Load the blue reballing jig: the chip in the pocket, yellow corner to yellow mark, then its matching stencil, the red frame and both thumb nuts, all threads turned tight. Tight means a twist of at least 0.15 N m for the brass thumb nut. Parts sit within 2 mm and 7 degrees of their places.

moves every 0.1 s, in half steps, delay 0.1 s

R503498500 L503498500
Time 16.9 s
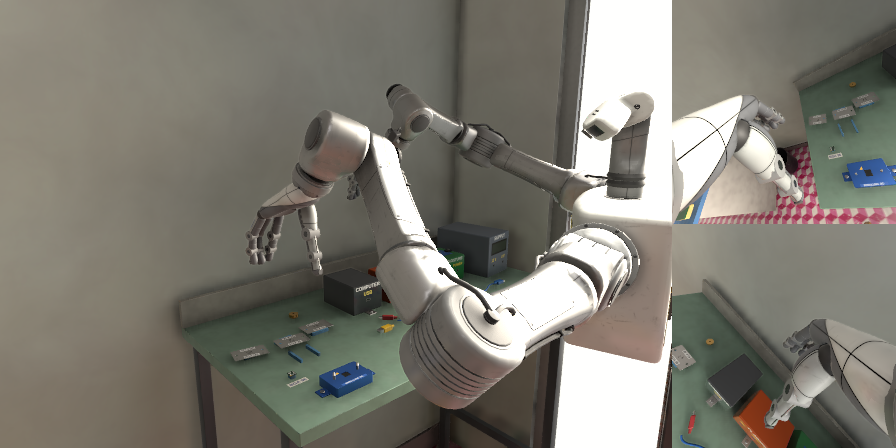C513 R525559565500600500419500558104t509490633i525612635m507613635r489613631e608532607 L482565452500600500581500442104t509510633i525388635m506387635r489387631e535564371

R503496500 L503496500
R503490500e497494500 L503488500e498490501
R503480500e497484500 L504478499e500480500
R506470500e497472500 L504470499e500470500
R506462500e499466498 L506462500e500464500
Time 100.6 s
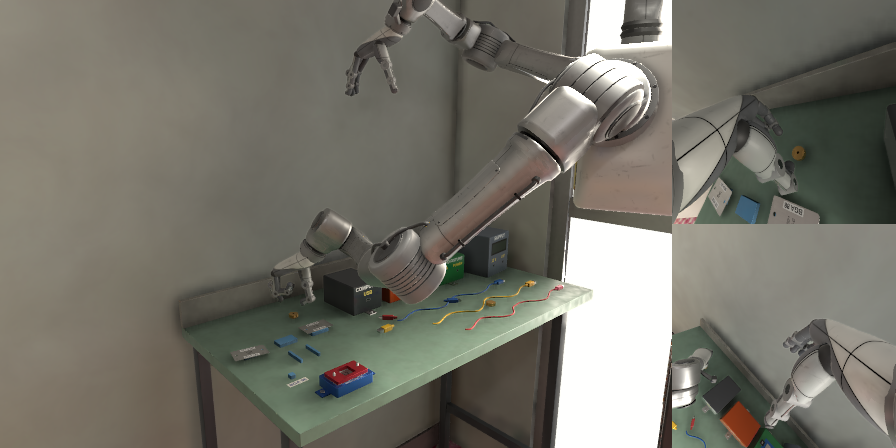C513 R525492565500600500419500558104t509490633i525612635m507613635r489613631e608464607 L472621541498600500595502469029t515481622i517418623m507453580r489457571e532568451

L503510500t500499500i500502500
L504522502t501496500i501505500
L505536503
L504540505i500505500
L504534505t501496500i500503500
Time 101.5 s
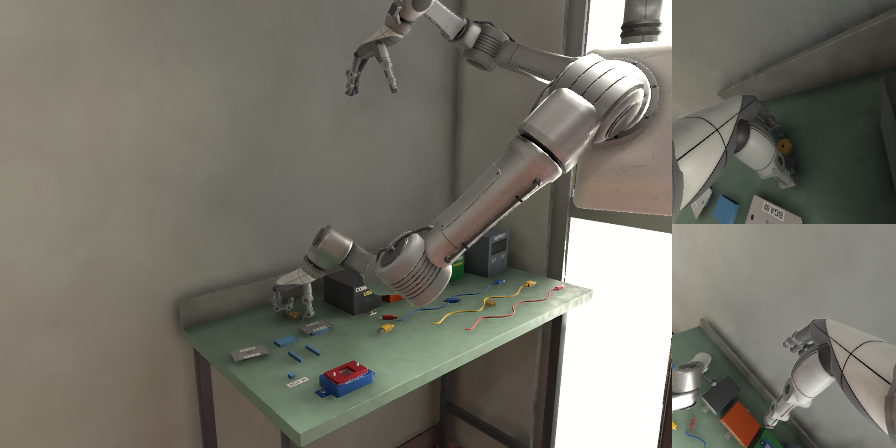C513 R525492566500600500419500558104t509490633i525612635m507613635r489613631e608464607 L472632542498600500595502469018t516474622i517426623m507453580r489457571e535571454

Lt500495499i500504499m500500499r500500498
Lt500499500i500501500m500500501r500500501
Lt500496501i500503501r500500501
Lt500496501i500503501r500500501
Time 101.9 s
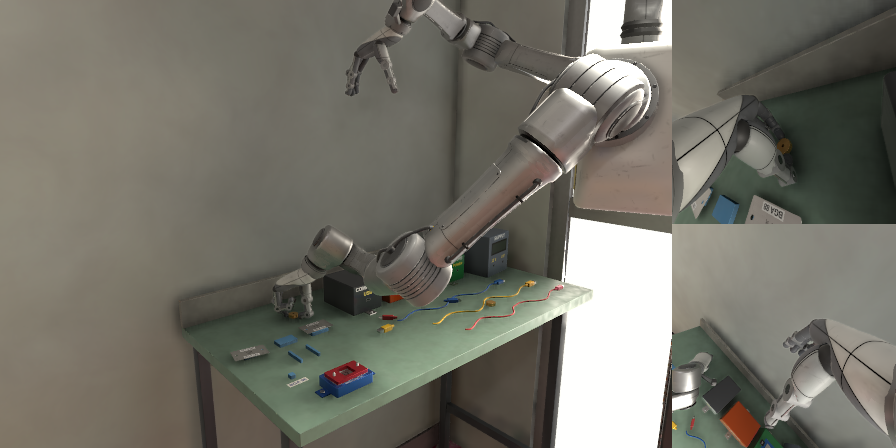C513 R525492566500600500419500558104t509490633i525612635m507613635r489613631e608464607 L472632542498600500595502469015t516471622i518428623m507453580r489457571e535571454

Li501504500
Lt501494500i501505500
Lt500498500i500501500
Lt500496499i500503499m500500498r500500499
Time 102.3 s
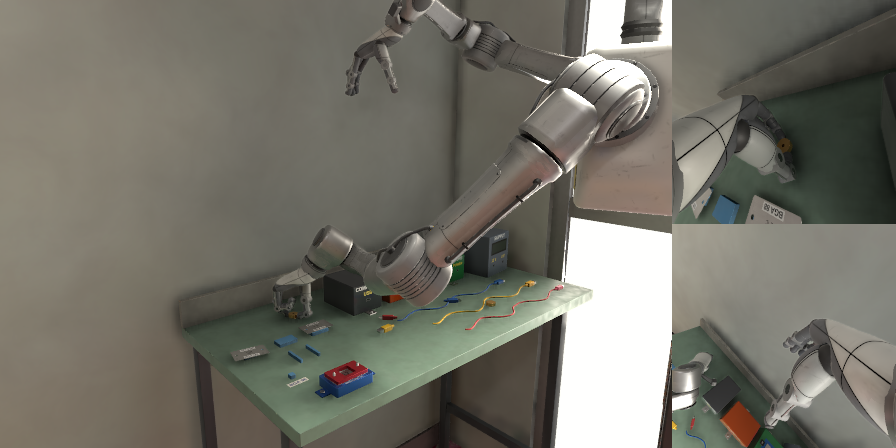C513 R525492566500600500419500558104t509490633i525612635m507613635r489613631e608464607 L472632542498600500595502469009t517467623i518431624m507453580r489457571e535571454

Lt501494497i501506497m500500496r500500497
Lt501494498r500500497
L503496500t501493498i501507498m500500496r500500497
L503492500t501494499m500500497r500500497
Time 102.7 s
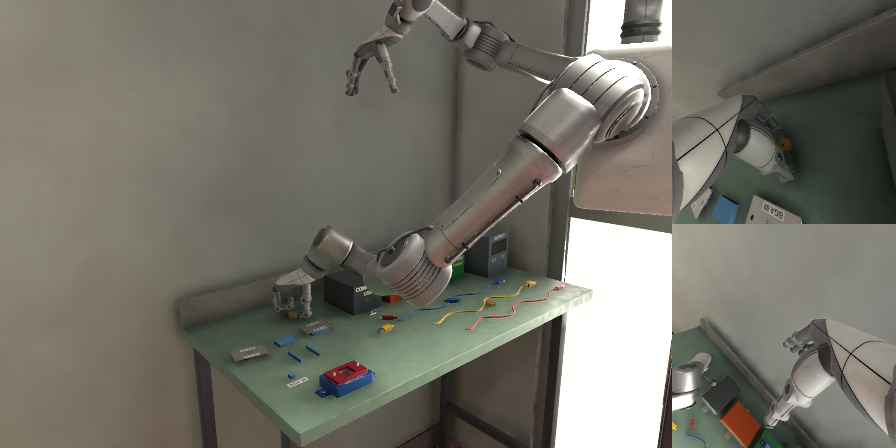C513 R525492566500600500419500558104t509490633i525612635m507613635r489613631e608465607 L472632542498600500595502469008t517467622i518431623m507453577r489457569e535571454

L502484499m500500497r500500497
L502478499m500500497r500500497
L503476500
L503478500m500500497r500499497
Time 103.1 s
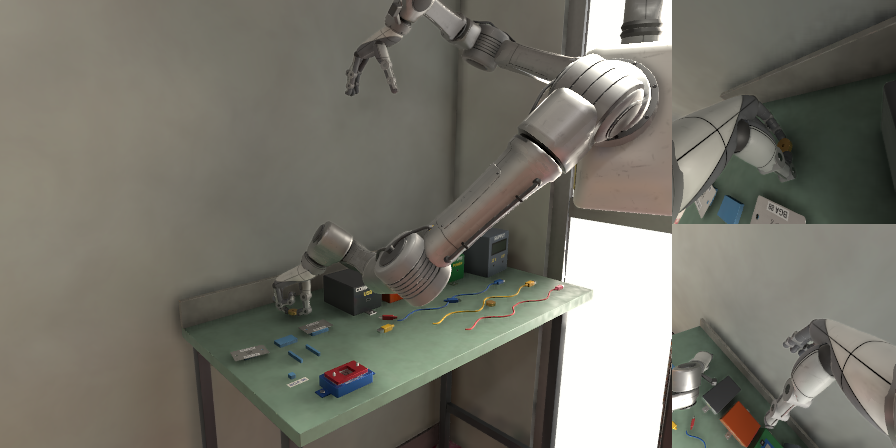C513 R525492566500600500419500558104t509490633i525612635m507613635r489613631e608464607 L472629542498600500595502469008t517467622i518432624m507453573r489456565e535570453

L502480499
L502484499m500500497r500499497
L503490500
hold
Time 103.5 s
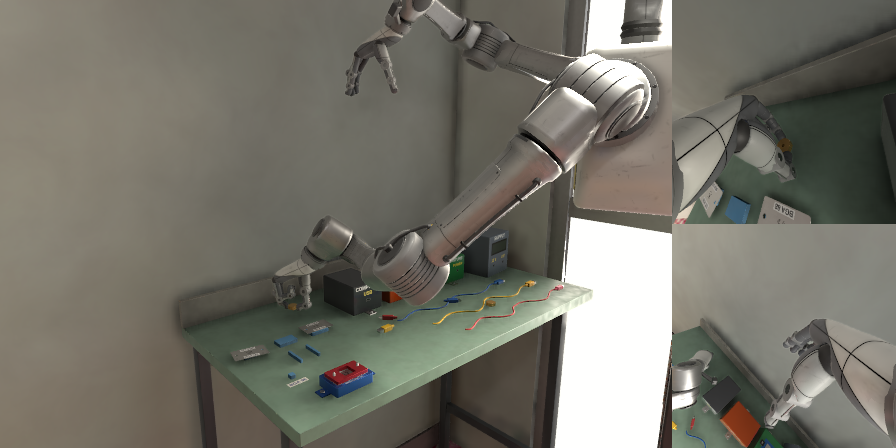C513 R525492566500600500419500558104t509490633i525612635m507613635r489613631e608464607 L472626542498600500595502469008t517467622i518432624m507453570r489455562e534570453

L503496500m500499499r500498499
hold
L502496499
L503490495
L508480491
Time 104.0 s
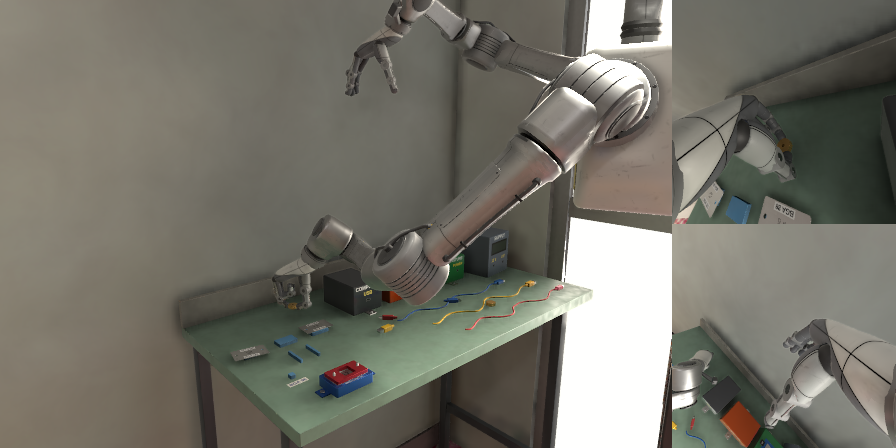C513 R525492566500600500419500558104t509490633i525612635m507613635r489613631e608464607 L472625542498600500595502469009t517467622i518432624m507452568r489453560e534570453

L511468483e492494481
L515456474e488492471
L522448458e490494454
L532446442e497498437
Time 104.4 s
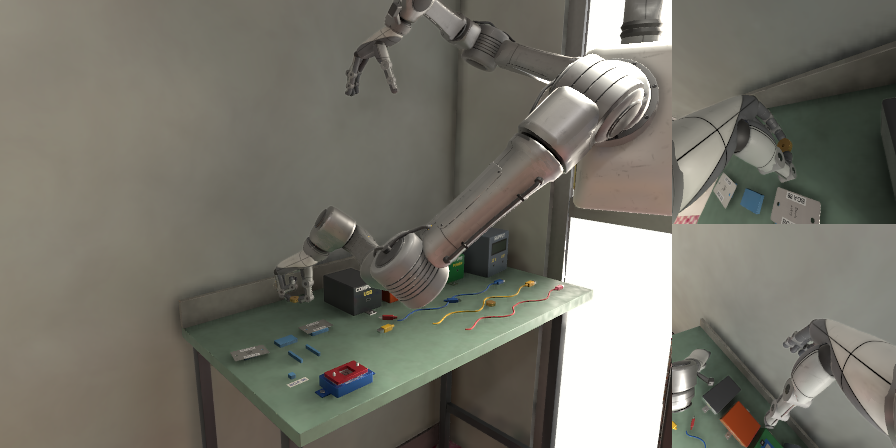C513 R525492566500600500419500558104t509490633i525612635m507613635r489613631e608464607 L474618538498600500595502469009t517467622i518432624m507452568r489453560e533569448

L541458421500500500500e507504421
L549470409e515506409
L552486401e522508403
L554494400e528504403
